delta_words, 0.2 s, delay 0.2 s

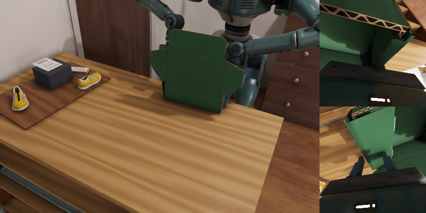R 57 569 993, -3 92 -38, 88 -16 -45, 52. L 258 631 888, -18 91 -37, 90 0 -43, 9. Base. Camera 653, 1 59 80, 100 -1 0

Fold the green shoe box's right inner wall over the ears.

R right 3 down 51 near 1 tipaway 5 tipleft 9 close 21 L right 2 down 12 near 4 tipnear 2 cw 1 tipleft 1 close 9 B500500500
